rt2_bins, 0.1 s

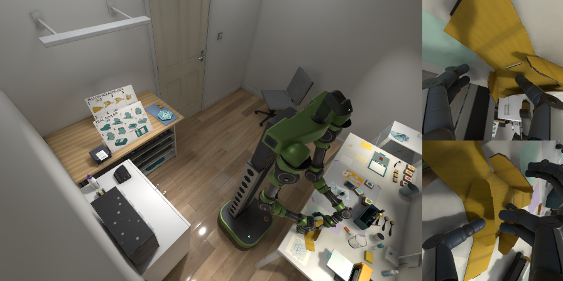R 404 47 784, 26 61 -75, 30 69 66, 21, tips 0 -20 130, 12 18 130, -12 18 130. L 412 151 783, -49 -13 -86, 40 -91 -9, 80, tips 0 49 145, 12 -48 147, -12 -48 147. Base. Camera 182 -910 2278, -44 48 -76, 65 75 10

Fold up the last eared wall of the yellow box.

0 127 126 135 128 128 128 203 128 128 128 128 128 128 128 128 128 128 128 128 128 128 128 77 128 128 128 128 128 128 128 128 128 128 128 128
